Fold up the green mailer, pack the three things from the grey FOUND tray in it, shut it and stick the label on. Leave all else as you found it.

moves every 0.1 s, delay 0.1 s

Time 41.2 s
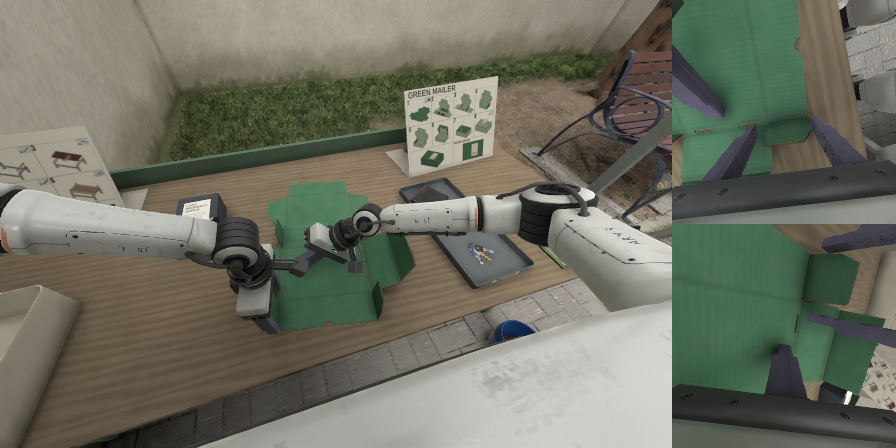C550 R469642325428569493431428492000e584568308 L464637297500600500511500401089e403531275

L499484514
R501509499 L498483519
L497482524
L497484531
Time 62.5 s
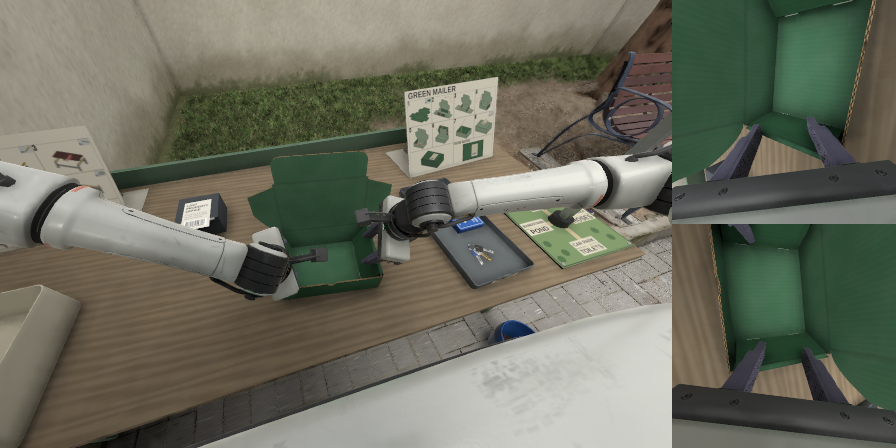C550 R520627332477593529510473596060e608544303 L469629326491583555532555423075e415527281

R520513503 L485502498498499505500
R521513502 L481503498498498506500
R520512502 L481503498
hold
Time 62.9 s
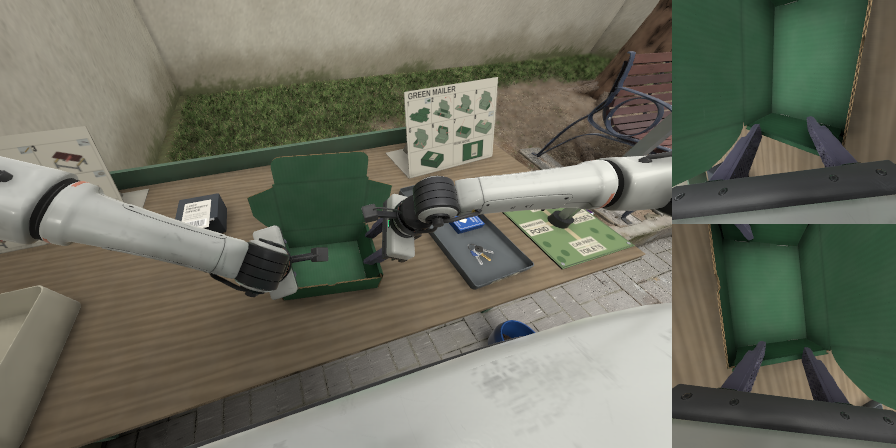C550 R522627332474592527511475596061e610544300 L468629325491583554531554422076e415527280

hold
hold
hold
hold
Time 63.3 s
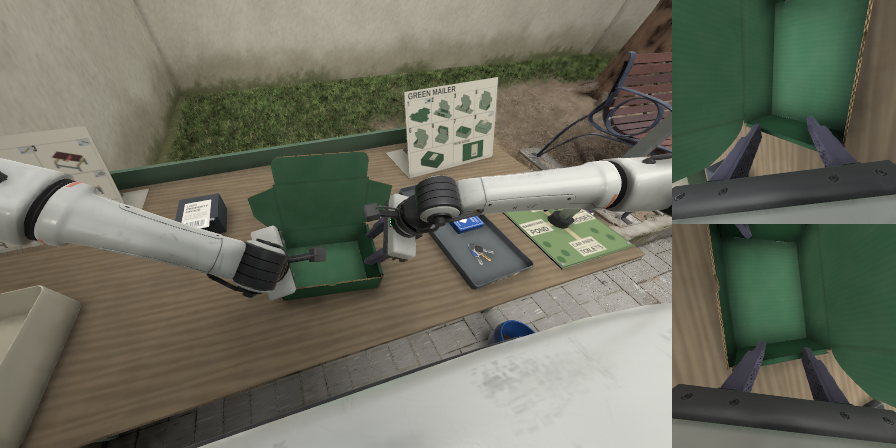C550 R522627332473592527512475596061e611544300 L467629325490583554532554422076e415527280

hold
hold
R517512501 L488510500
L488517500
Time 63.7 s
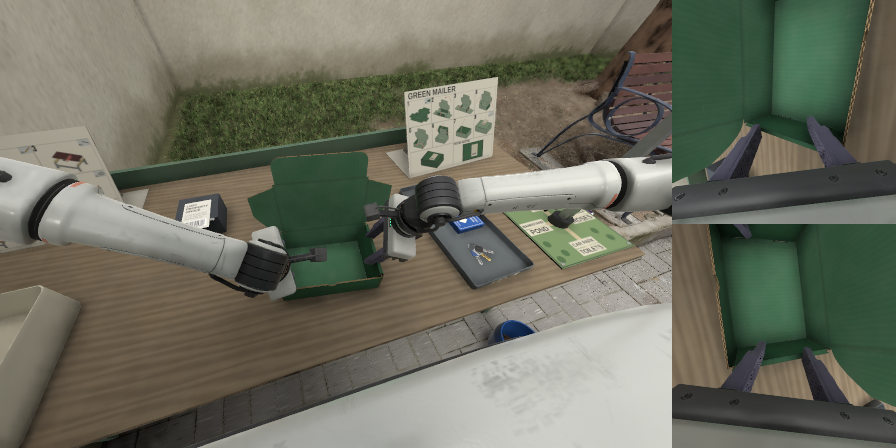C550 R522627332473592527512475596061e611544300 L467630325489583554532554422075e415528281

R516512501 L489521500
R515512501 L489524499498500505500
L489524499
hold
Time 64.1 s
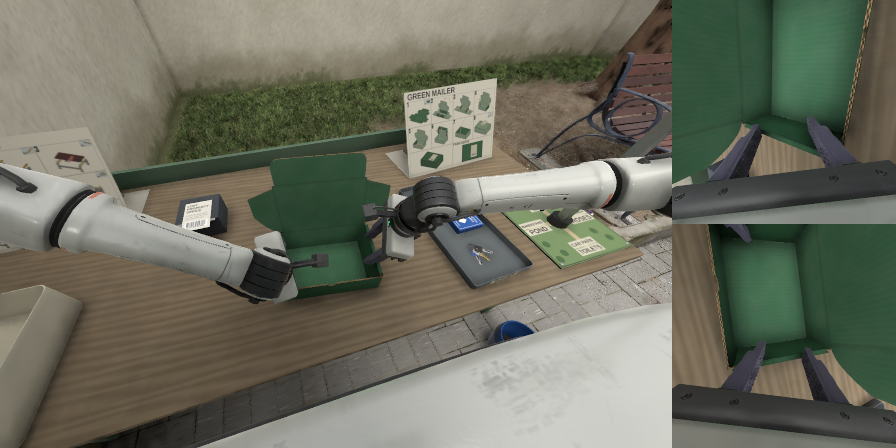C550 R522628333474592528512475596061e610544301 L467632326488581558530558425077e416531283

L489523499
hold
hold
R513512501502500492500 L491519499492499499495
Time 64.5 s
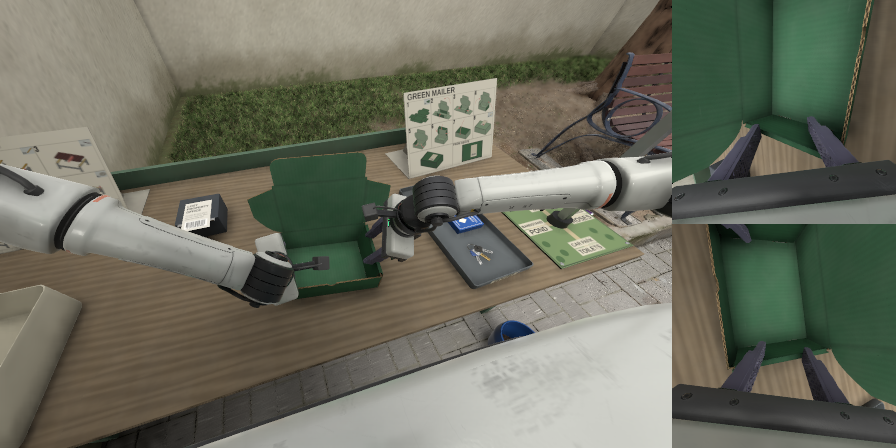C550 R522627333474592528512475596061e610544301 L467632326487580558530559425077e417531283

R510511501507501490505 L494515499491499494500
R504510502514503489500 L499508498489498487500
R499508503519504488516e469514520 L504502498486497482500
R499507504517501489500e470511518 L503501496481501484487e476485485
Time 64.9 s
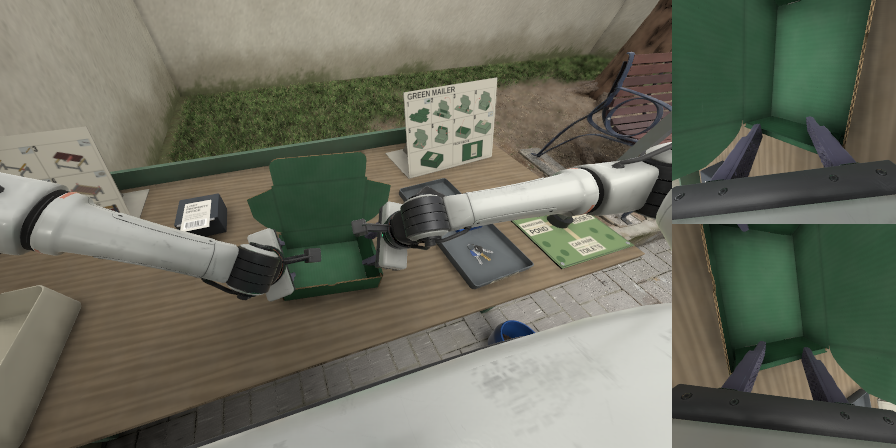C550 R521628332486588546513456589065e602548306 L467630326500586552539548421073e407529278

R501506504510497490500 L501500495478504488500e485485489
R507504503504497492500 L498504493484504493500e487498492
R512503503501499494500 L493506494e486508493
R517502503500501494500 L488507494
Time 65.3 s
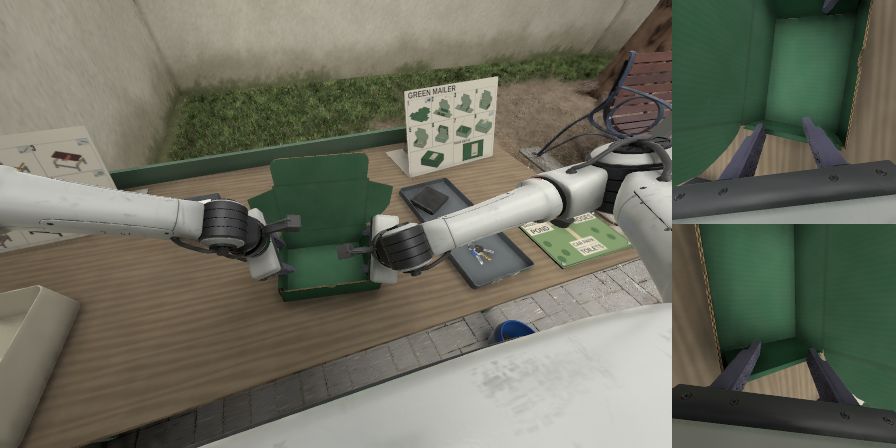C550 R520629333491584554506447584076e597549309 L468627325512592536540529413062e402525273

R520503504499501493500 L484508494
R519504504 L483508495496500502500
hold
hold
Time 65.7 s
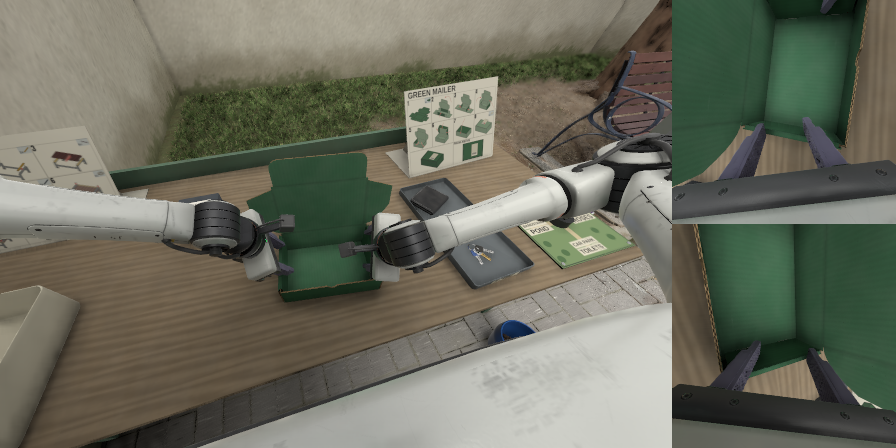C550 R521629333491585553506448585076e598548308 L467627324515592536540527413062e399526272

R518505504501501492500
hold
hold
hold
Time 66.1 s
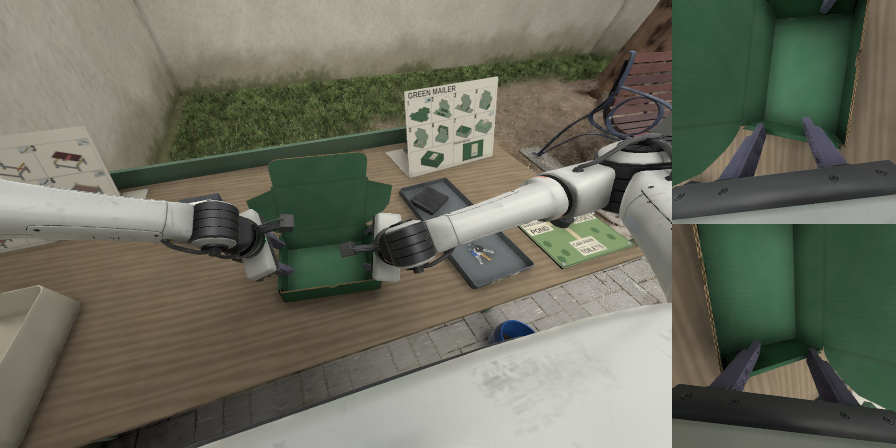C550 R521629333491584553506448585076e598548308 L467627324516592536540527413062e399526272

R521505504 L481508495
R524505504 L478508495
L477508495
R522506504
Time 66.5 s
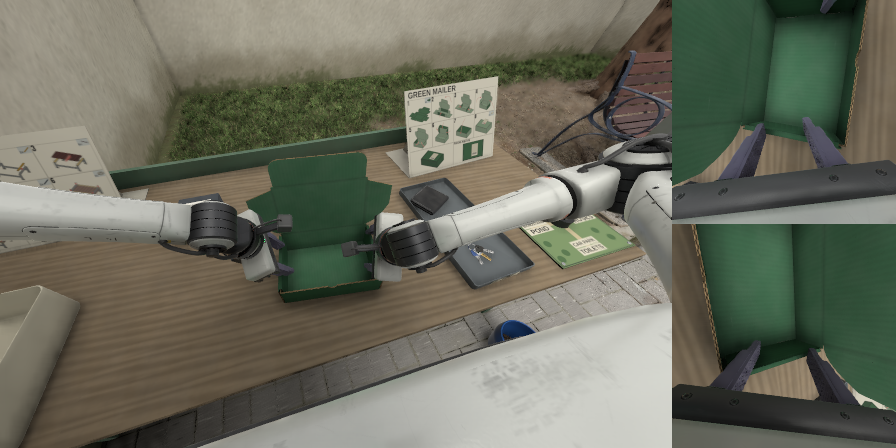C550 R522628333491584553507448585077e599548307 L467627324517592536541527413062e398526271

hold
hold
hold
R521512504 L478508496
R520520504 L479508496
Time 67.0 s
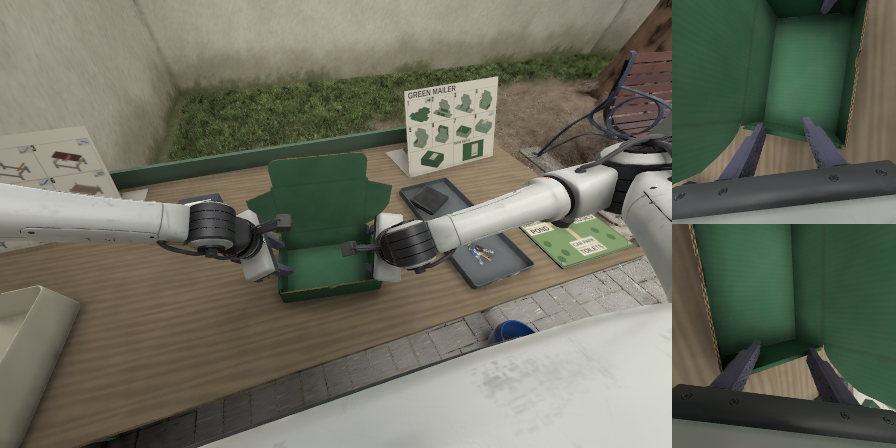C550 R522629333492584553508447585077e598549308 L467627324517592536541526413062e398527271

R520523504
R519528503 L480509497
R519527503
hold
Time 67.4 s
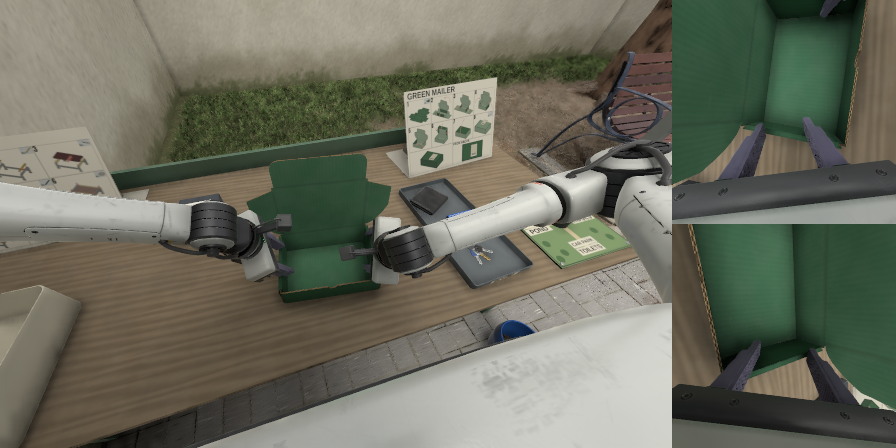C550 R522631334492582556507444583077e597551309 L467628325517592536542526413062e398527272

hold
hold
R513520501493501497497 L486507497498499505500
R506514499491503502500 L492506497499496504500
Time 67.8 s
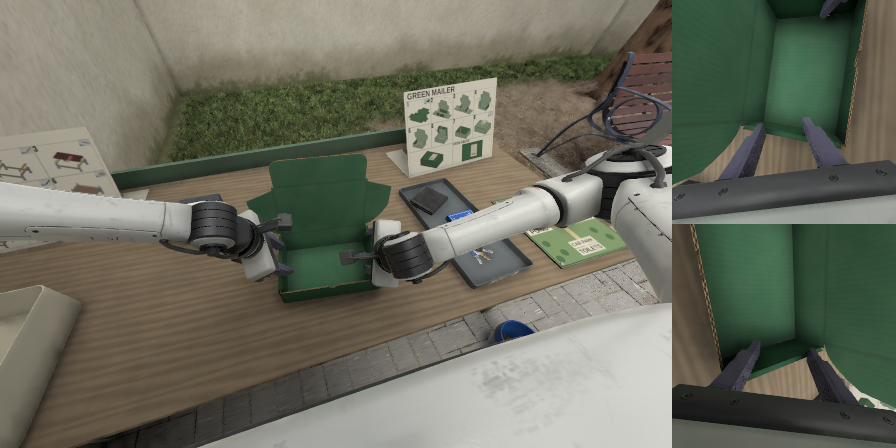C550 R522631334492581557507443582077e597552308 L467627325516592536542526413062e398527272

R500508496490504505500 L498505497499495503500
R496502494488504508489 L504503497500497501500
R495493491483501509500 L507494495498500498500
R496484487478497509492 L509485494495503496500e497488496
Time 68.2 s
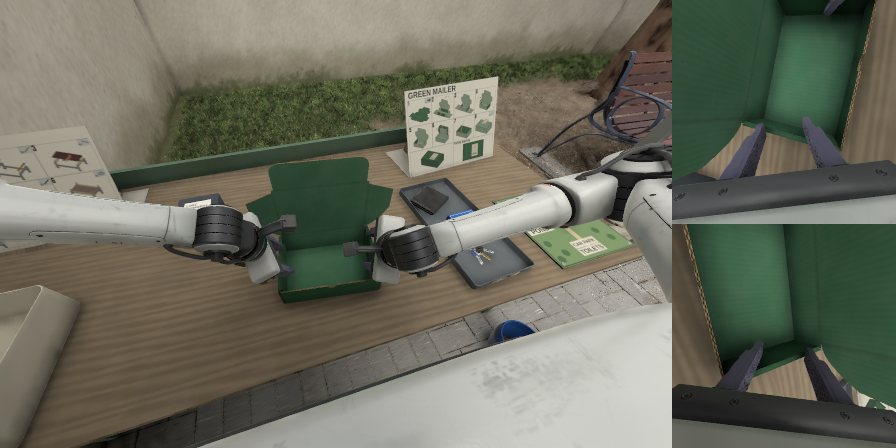C550 R521629332487585550516452586067e603549305 L468627323513592538548527417061e399527272

R497475489477495510500 L507479495495504495500e497482494
R499473491478495508520 L504478494495504496497e494484492
R508482495482495492500 L494482494495504500500
R518493497486495475540e464480527 L484486495495504504493e496494495
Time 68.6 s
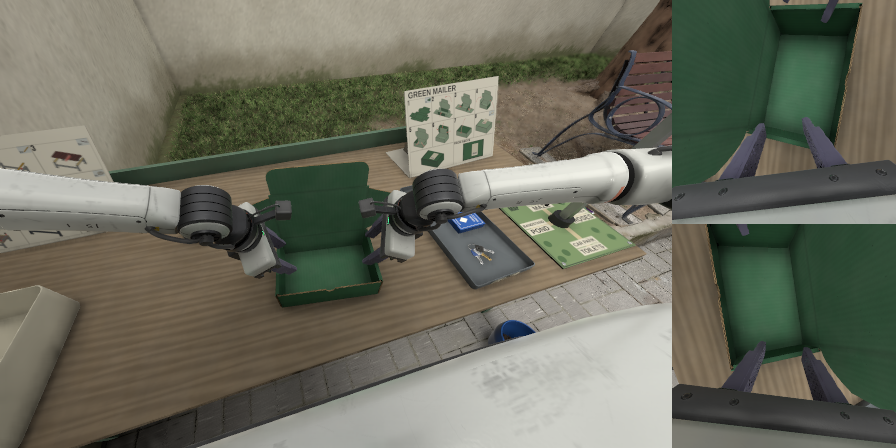C550 R521620328475595520513483598060e608539302 L470618320520593530544518412061e397520269

R525498497488494468500e452481531 L477487495495504506500e493489491
R529498497490492468539 L474486493495504507494e494487490
R535498498493490474500 L470482491494505508500e493486488
R539498503495488482500 L465479491492506510495
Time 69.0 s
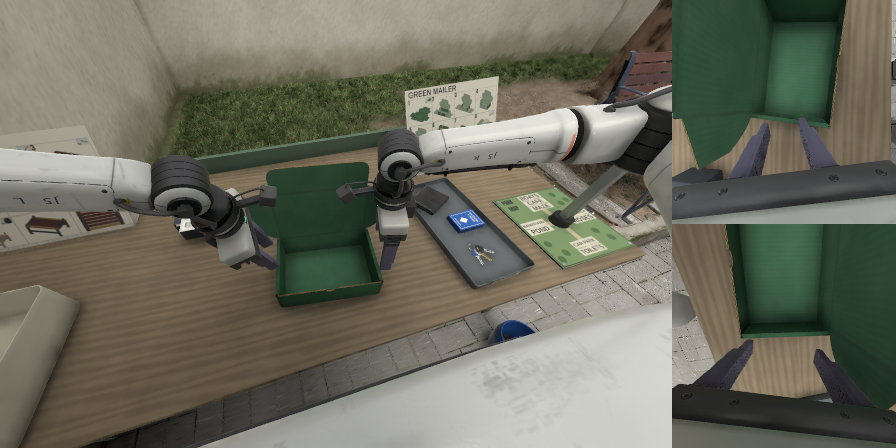C550 R532618327518598504497497600107e591533312 L460612317513597521537515408047e394515264

R541501512497486491500 L464479491492506510500
R541504524499485497500 L466479491492506510497
R537506537500485500500 L471482492494505509500
R533506548500485501500 L477486494495504507500
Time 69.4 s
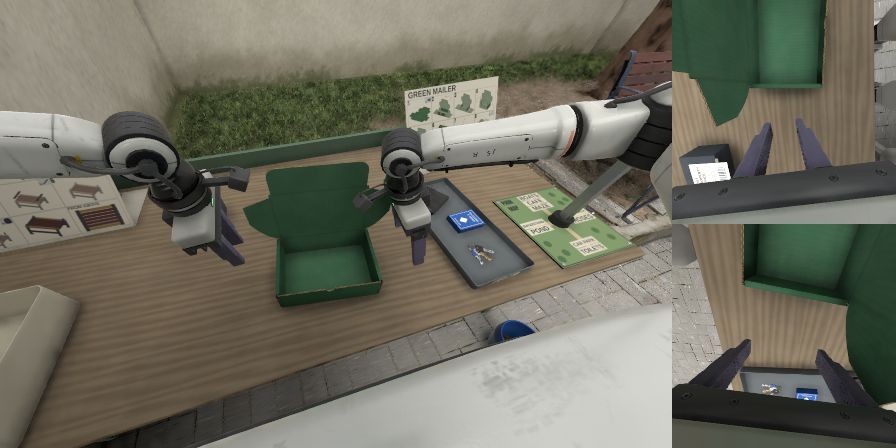C550 R549619335528596505476502597107e600533308 L445602313501600510527509404039e391510259

R531507553500485502500 L479489495495503506500
R531508555500485502500 L481490496496502506495
R531508556500486501500 L483490496497502505500
R530509556500486501500 L484490496497503505500
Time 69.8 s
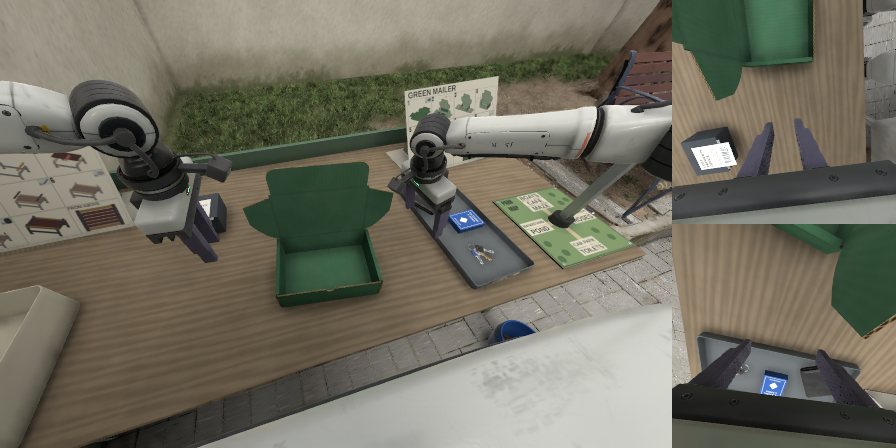C550 R563622358524597510455502590107e603535306 L436597311492600504522505403034e390508257

R529509555500485501500 L484491496496503505500e502492498
R529510554500485501500 L485491497496502504496
R526509549501487501500 L487492497497502504500
R521508541501490501500 L489494497498502503500
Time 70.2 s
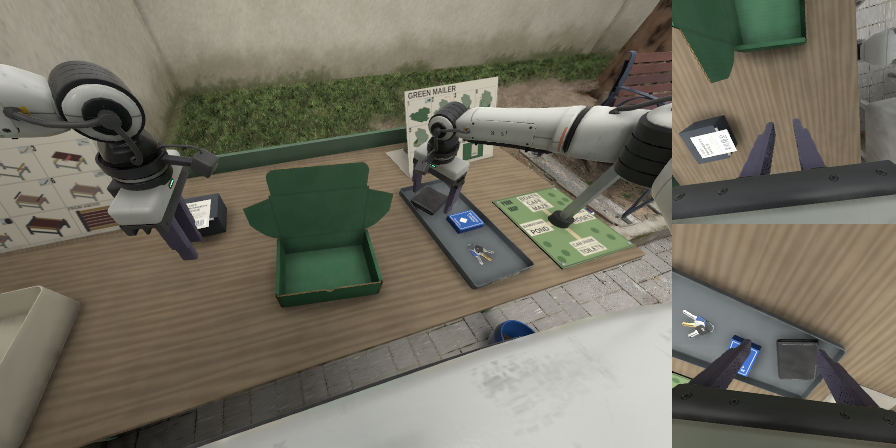C550 R577626381520597513438503578107e596540309 L429593309486599499518501402030e391506256

R514505529501493501500 L492496498499501502500
R507504518501495500500 L495497499499500502500
R502502509
hold
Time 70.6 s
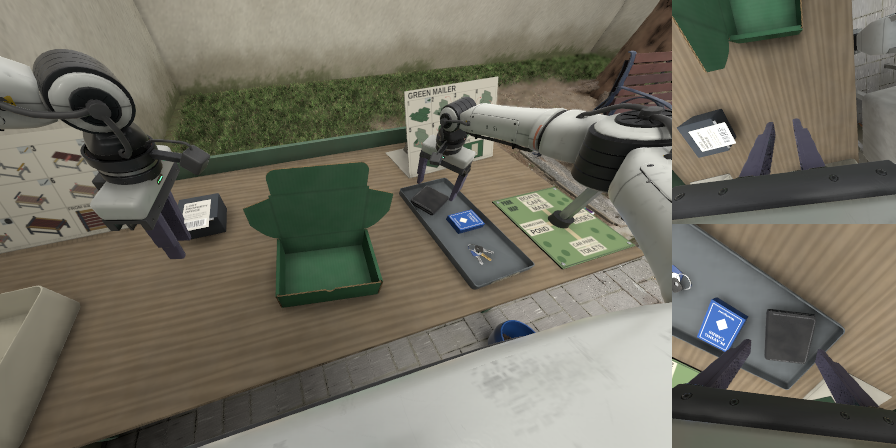C550 R582628392518597515430502572107e590543312 L426591309483598497516500401030e391505255

hold
hold
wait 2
L500500499
R499500501
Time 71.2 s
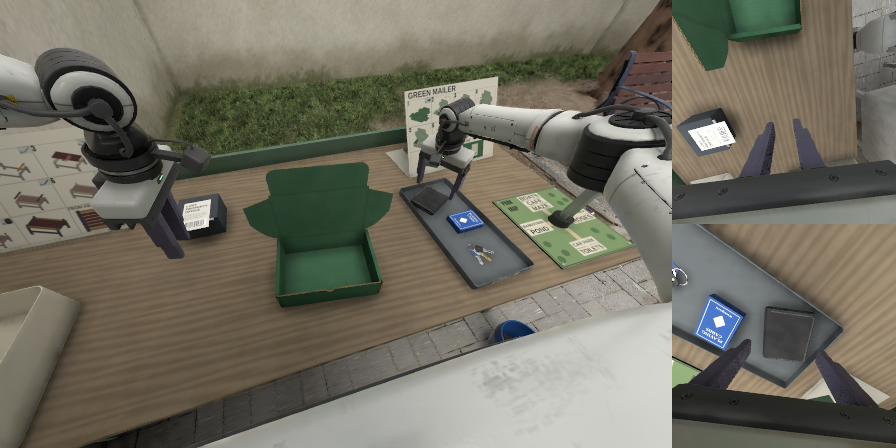C550 R582628392518597516430501572107e591543312 L426591309483598497516500401030e391505255

L499500499
hold
hold
hold
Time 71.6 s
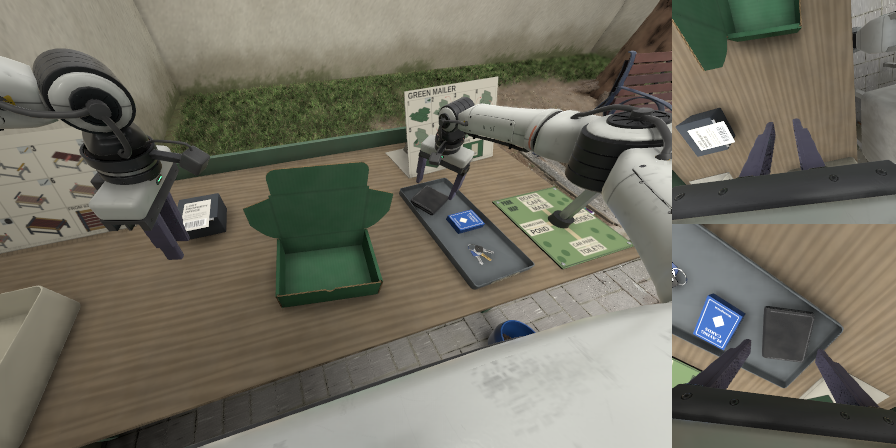C550 R582628393518597516430501572107e590543312 L426591308483598497516500401030e390505255

R500505499500499501497
R500512498500499501496
R500521499501499500500
R499527499
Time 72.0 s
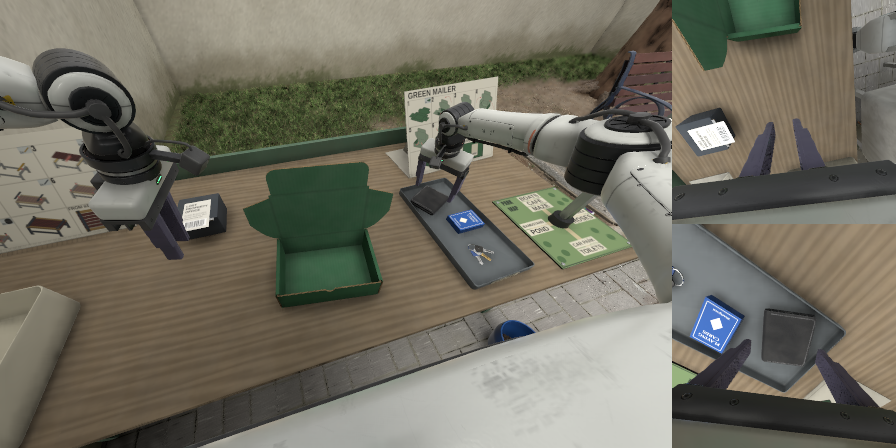C550 R582633392517597516429501571103e590545312 L426591308483598497516500401030e390505255

R500527499
R500521500
R500511500
R500504500
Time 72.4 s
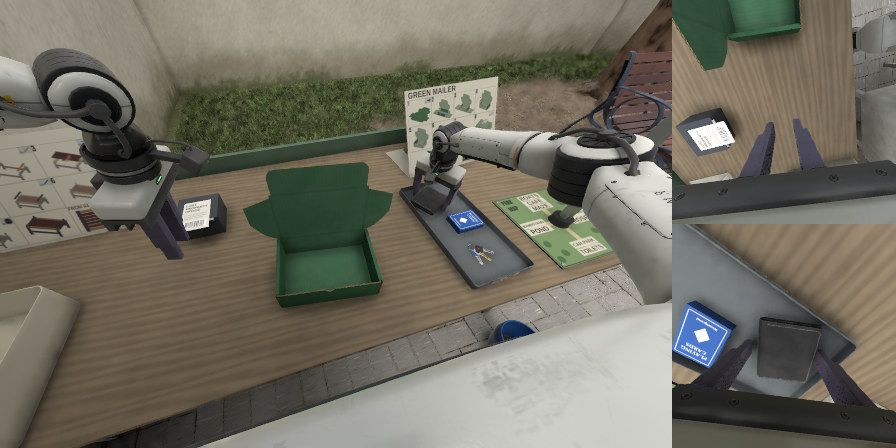C550 R582642392517597516429501571103e588550312 L426591308483598497516500401030e390505255

hold
R500500500500500501496
hold
hold
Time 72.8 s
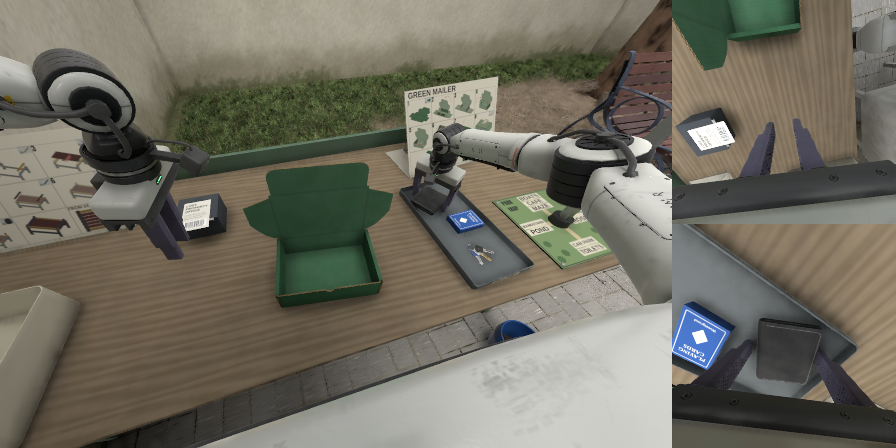C550 R582642392516597517429500571103e588550312 L426591308483598497516500401030e390505255

hold
hold
R500500500500500500496
hold
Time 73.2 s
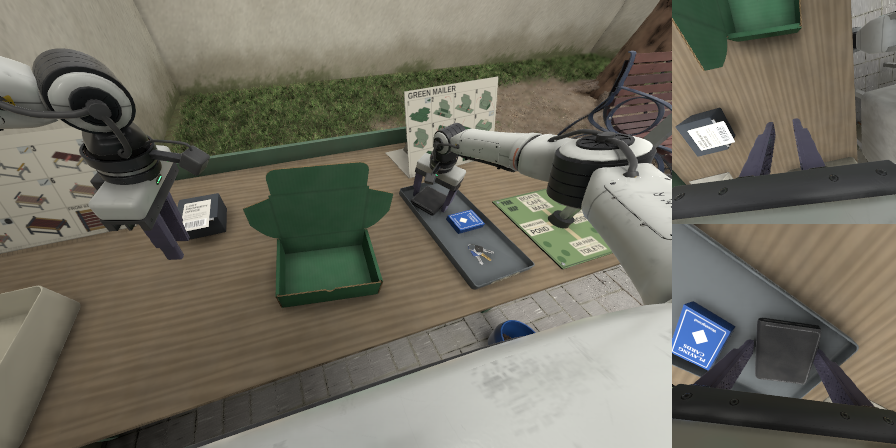C550 R582642392516597517429500571095e588550312 L426591308483598497516500401030e390505255

R500500500500500500496
hold
R500500500500500499496
hold
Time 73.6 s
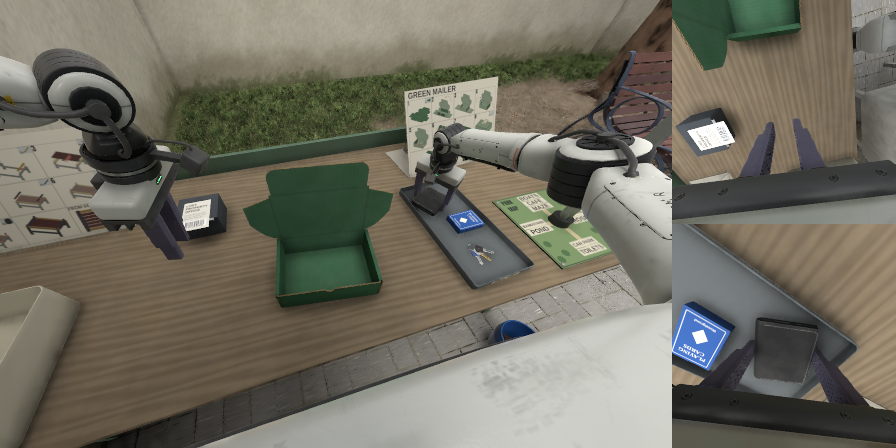C550 R582642392517597517429500571090e588550312 L426591308483598497516500401030e390505255

R500500500500500500496
hold
R500500500500500500505
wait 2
R500495500
R499488500
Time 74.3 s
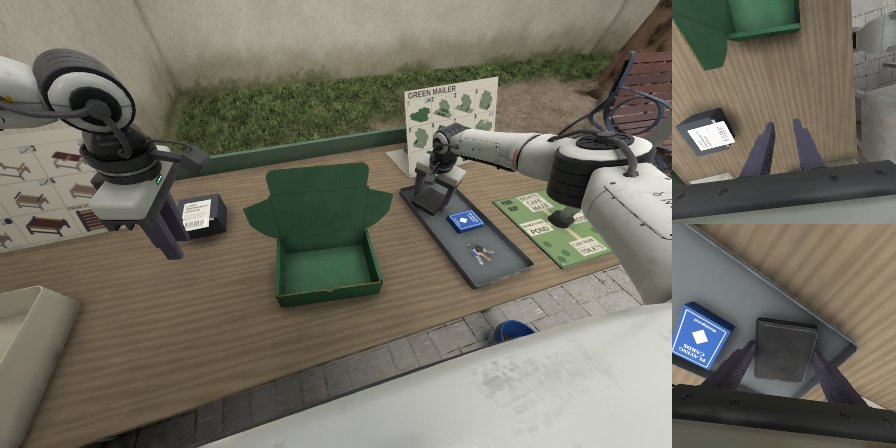C550 R582642392517597517429500571089e588550312 L426591308483598497516500401030e390505255

R499478498
R497471494500499500500
R490472481500496500500e525475490
R482478466500493500500e532478485
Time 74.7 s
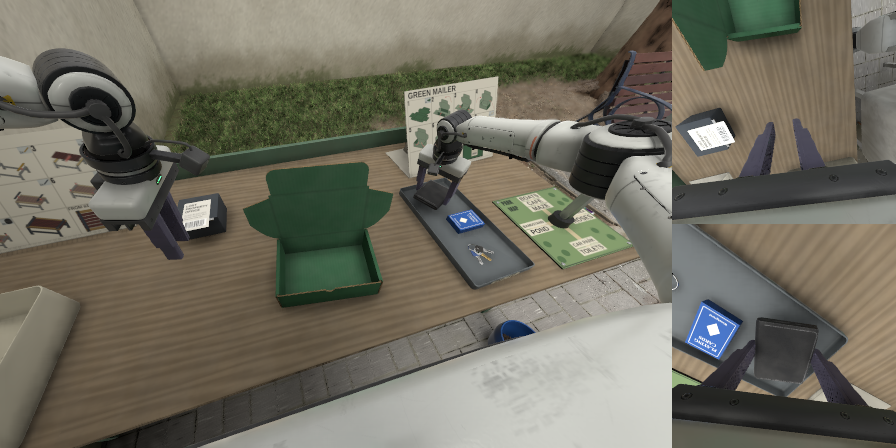C550 R580631388517597518427500569089e595542310 L426591308483598497516500401030e390505255

R475484454499491500500e533483481
R471487448499490501500
R470489446499490501500
R470490446499490500500
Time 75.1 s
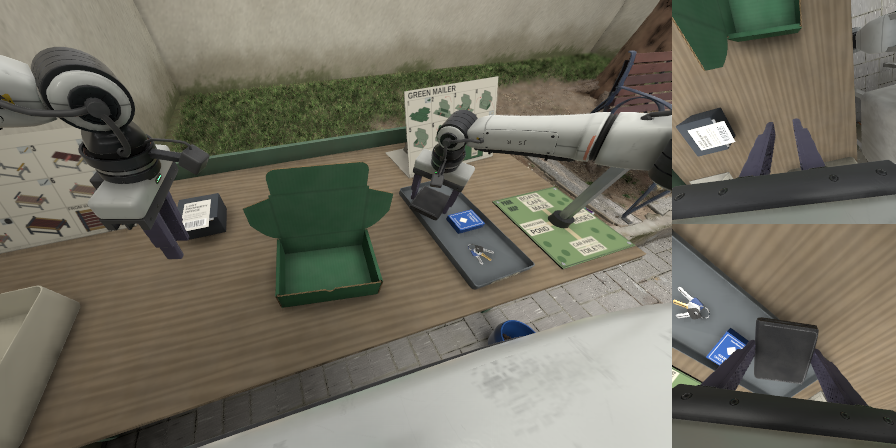C550 R567624364513597521417499556089e609536301 L426591308483598497516500401030e390505255

R470490446499490500500
R470490446499490500500
R470491445499490500500
R469492447499489500500e501495499
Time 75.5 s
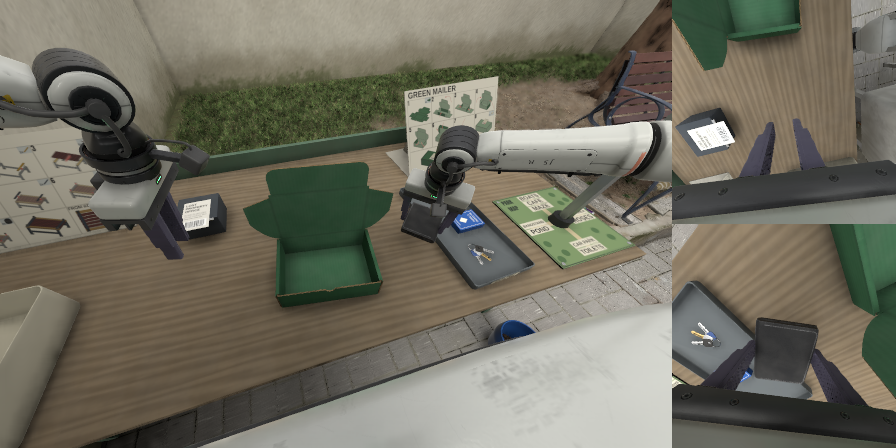C550 R555620343511597522410500544089e614535297 L426591308483598497516500401030e390505255

R466493452499489500500e492494507
R462494458499488500500
R454495471499486500500
R448497483499485500500
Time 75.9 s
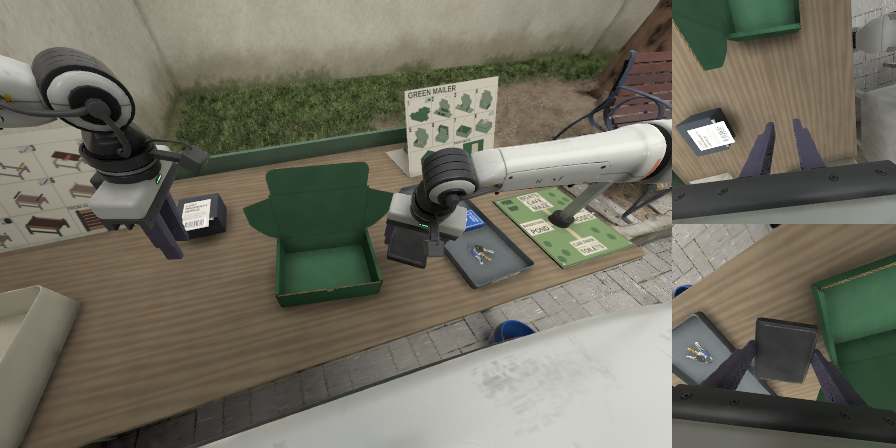C550 R539617325507597524404500527089e607533303 L426591308483598497516500401030e390505255

R442499493499484501500
R439500500500484501500e449496527
R439502502500484501500
R440503502500484501500
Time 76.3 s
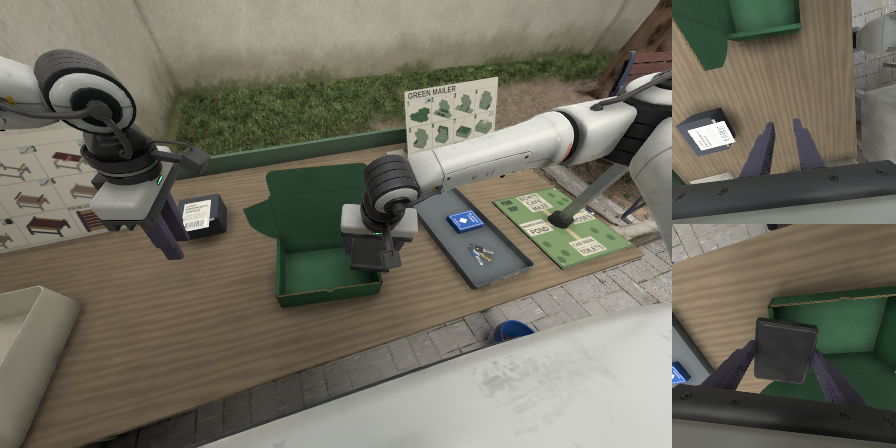C550 R513618324501597524400500503089e584533314 L426592308483598497516500401030e391505255

R446508501500485501500
R454512502500487501500
R472524502501492501500
R489535501
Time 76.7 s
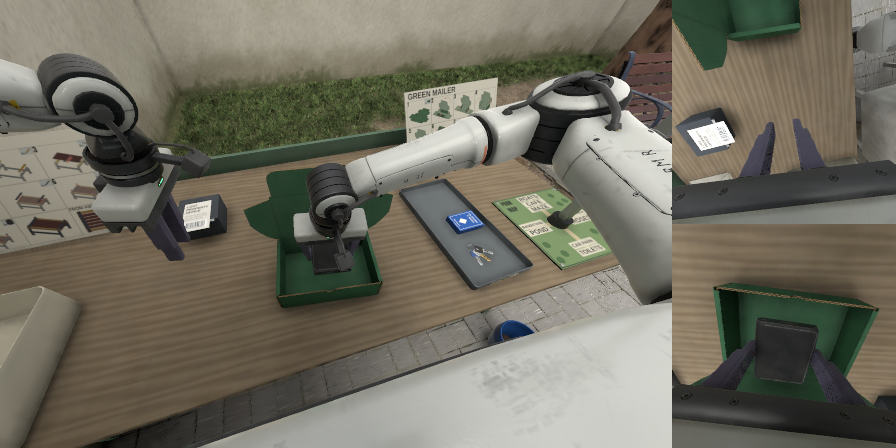C550 R494624324497597523401500485089e568537318 L426592308483598497516500401030e391505256

R499540500
R501538500500500500500
R500529500
R500519500
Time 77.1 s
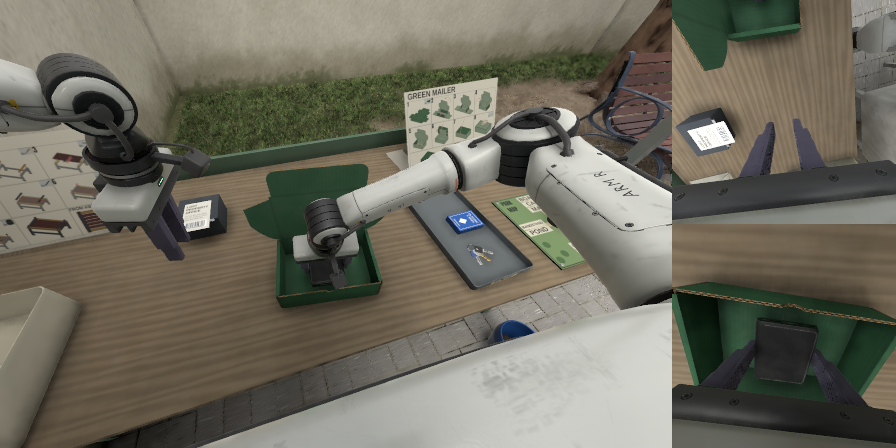C550 R493640324496597524401500485089e565546318 L426592308483598497516500401030e390505255

R501509500
R501503500
hold
hold
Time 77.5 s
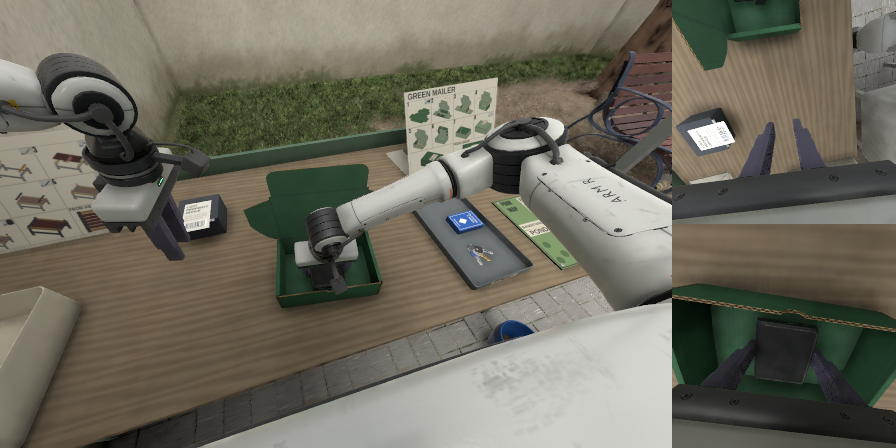C550 R493643324496597524401500485089e564548318 L426592308483598497516500401030e390505255

R500499500
hold
hold
R500499500
hold
hold
hold
R500500500500500500513
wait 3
